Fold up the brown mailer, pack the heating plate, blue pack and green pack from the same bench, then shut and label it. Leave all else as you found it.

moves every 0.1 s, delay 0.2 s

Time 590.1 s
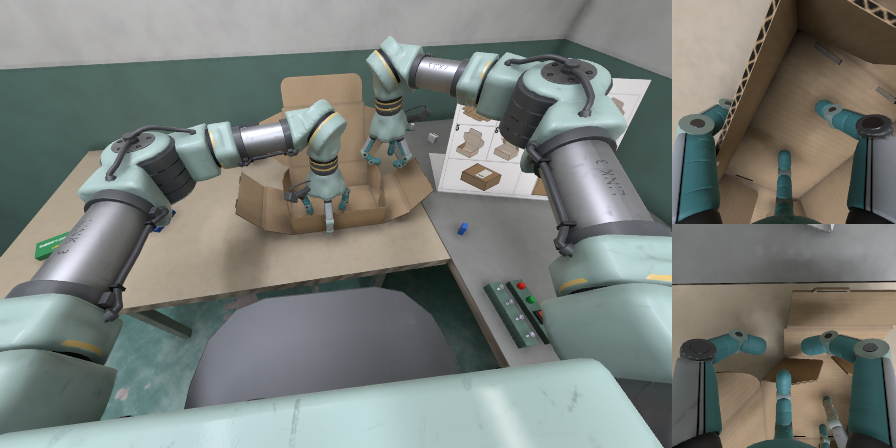C552 R536601383517599503464509407042t500470633i525514633m475514632e574538330 L494617349501600497407502536081t500548647i543476646m457476646e430557320 E494552

R501504480503518499500
R501504482504521499500 Lt500499500i498500500
R500504485504523499500
R499503487503523499500m498501501 Lm498502501
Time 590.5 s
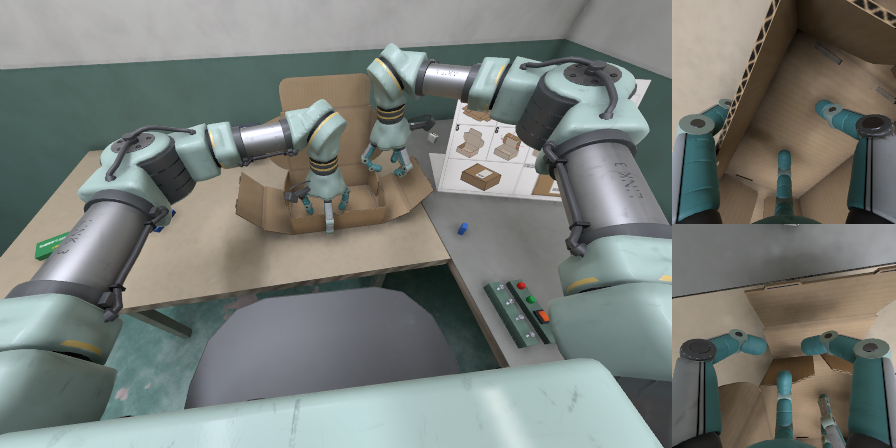C552 R537602376518598504448513416043t500470633i525514633m475515633e579538328 L494617349501600497407503536081t500548647i542476646m457476647e430557320 E494552

R498503489502523499500 Lt500500501
R498503489501523498500 Lm498501502
R498503490500523498500m499501501
R497502490499523497500
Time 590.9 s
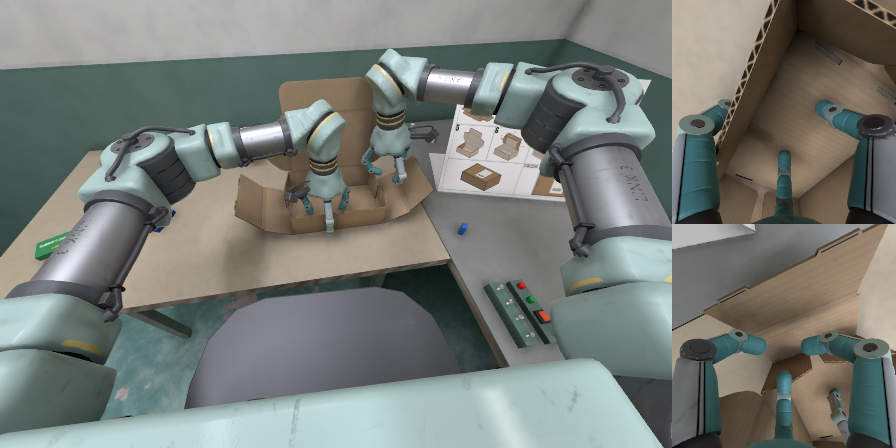C552 R536603371520598502425516436043t500470633i525514633m474515633e580539328 L494617349501600497407503536081t500548647i542476646m457476646e430557320 E494552

R496502491499523497500
R496502491499523497500
R496502491500523497500m500502501 Li499501501
R495502491502522497500m501502501
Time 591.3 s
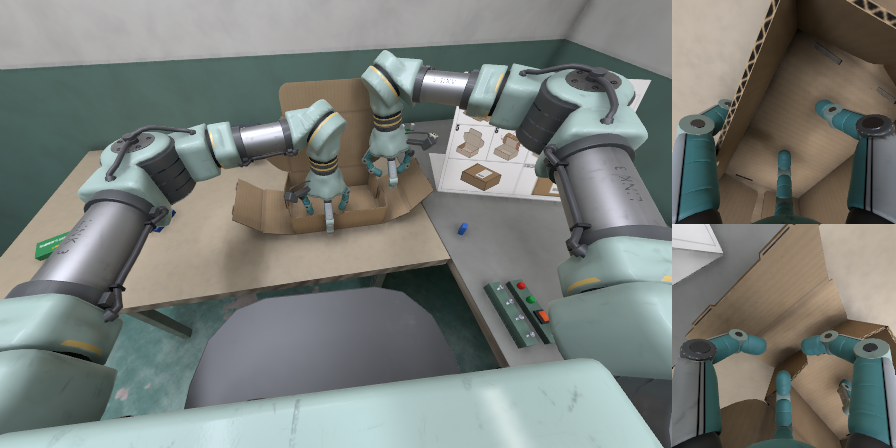C552 R535603368521598497412518456043t500470633i525514633m473514633e579540329 L494617349502600497407503536081t500548647i542476646m457476647e430557320 E494552

R495503492504521497500 Lt500501501
R496504493507516498500
R498505495510509500500 Li498500500
R499505498509503501500m501501500 L497509499m499501501
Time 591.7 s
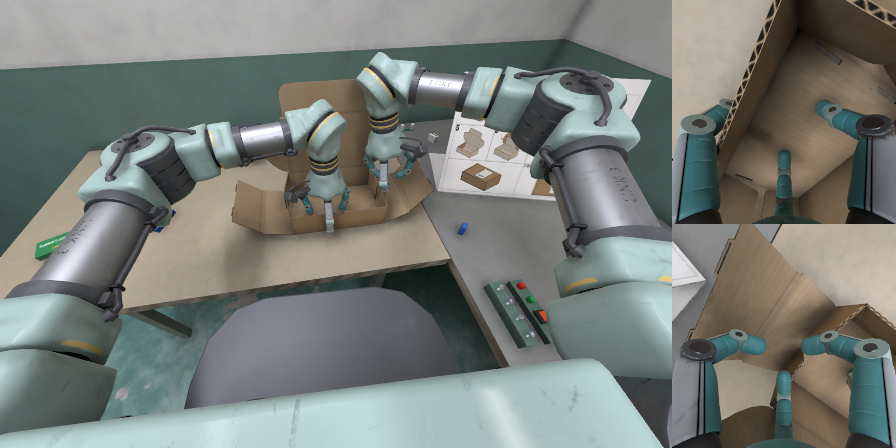C552 R534603365523597496404522480043t500470633i525514633m474515633e578541329 L494617349502600497407503536081t500548647i542476647m457476647e430557320 E494552

R500504499506501501500 L498503500i498500499
R499503500502500500500m501500500 L498500500m499500501
Ri502502501m501500500 L498500500
Ri503502501 Lt500502500
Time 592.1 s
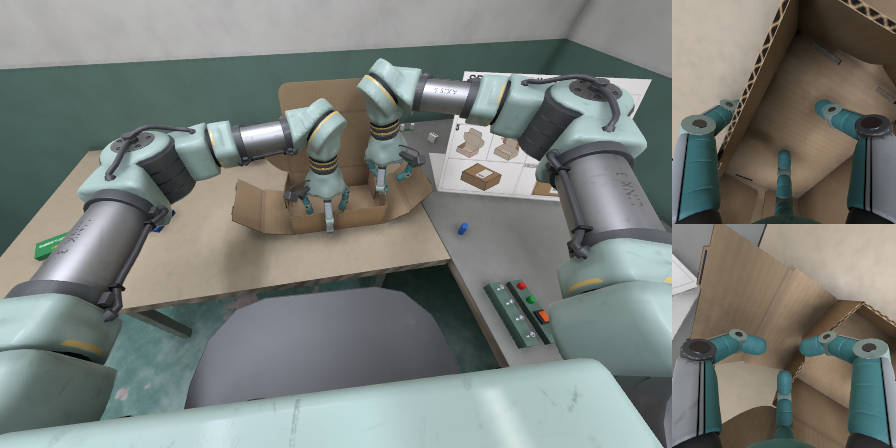C552 R533604365521598504403522485041t500470633i523513632m475515633e582543327 L493616348501600495407503536081t500548647i542475647m458476647e430557320 E494552

Ri503502502
Ri504502502m499501501
Li500501500m497500501
L499499496t500503500i502499500m495499501
Ri505503502 L500495492t500501499i501500500m496499500
Rm498501501 L501484487t500506500i506497500m490496500
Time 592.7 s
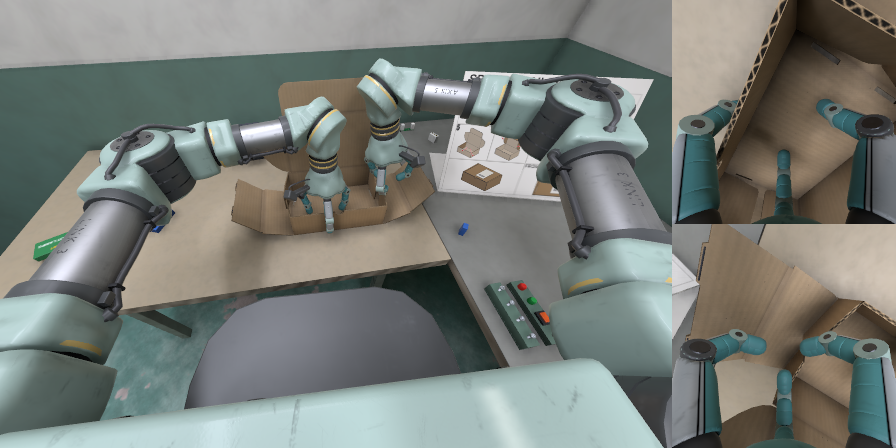C552 R533604364521598504404522485041t500470633i524514632m475515632e582543327 L493616348502600494407504536083t500550647i542475647m458475647e430557319 E494552

Ri505503503 L501469485t500505500
L501454487t500504500m497497499
L500444493t500500499i499501500m499498499
R500502498i505503503 L493447498502502496500t500490499i491505500m507503499
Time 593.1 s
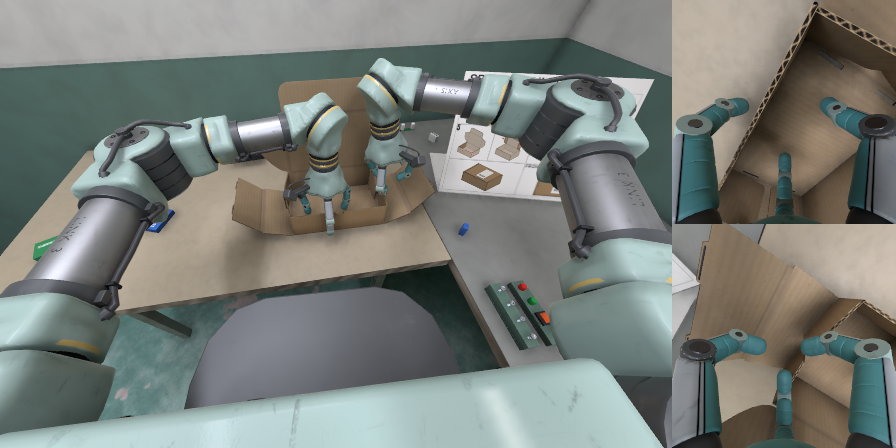C552 R533604364521598504404522485042t500470633i525514632m475515632e582542327 L494610344501600493407503536096t500555647i547473647m449472647e429551319 E494552

L481458503505506491500t500488499i490506499m510505500
L470470506507509486500t500490499i496502500m511506500e453501488
L464475508509511483500t500496500i496502499m505502500
Ri506502503 L463478508509511482500m504502500
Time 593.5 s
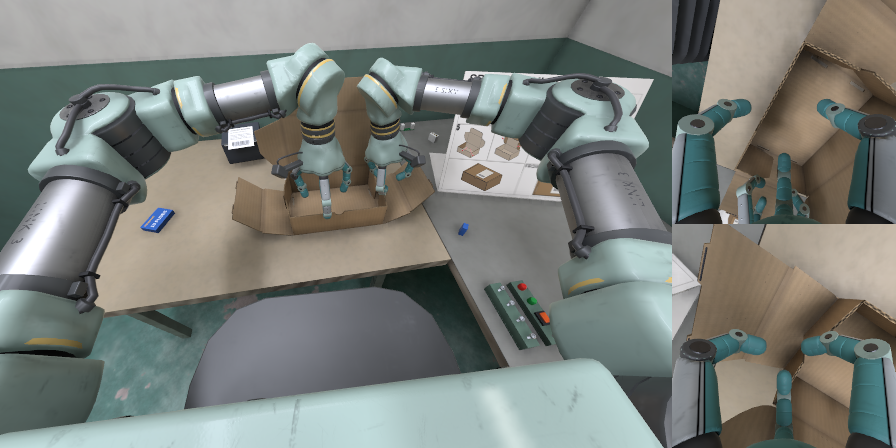C552 R533604364521598504403521485043t500470633i525515632m474515633e581542327 L490593344507600497409508540079t500546646i540477646m456475647e420543317 E494552

L462479507509511482500t500497500i497502500
L459482505509511483500t500492499i492505500m509505499
L452486502509510484500t500500499i500501500m502501499
L445491500508510484500t500503500i502499500
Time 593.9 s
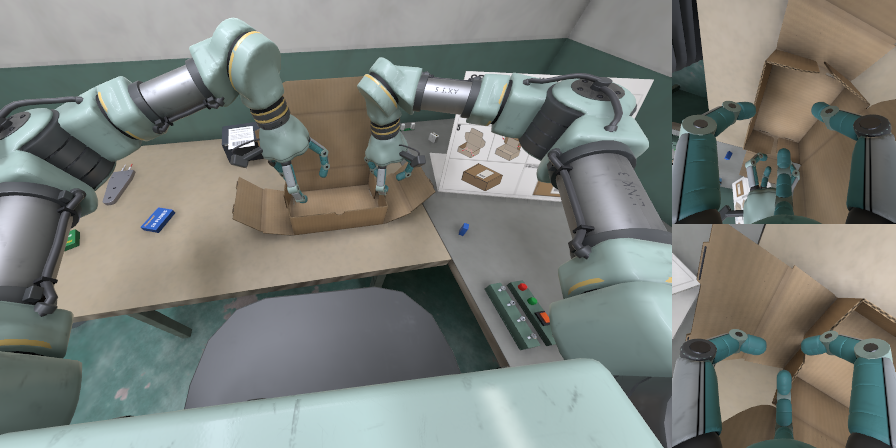C552 R533603364521598504404522485043t500470633i525514633m474515633e582542327 L477585347531595506420523555067t500540646i536479646m463478647e401548309 E494552

L440495498508510484500
L438497497508510485500
Ri505503502m499500500 L437497496508510485500
L438498496508510485500
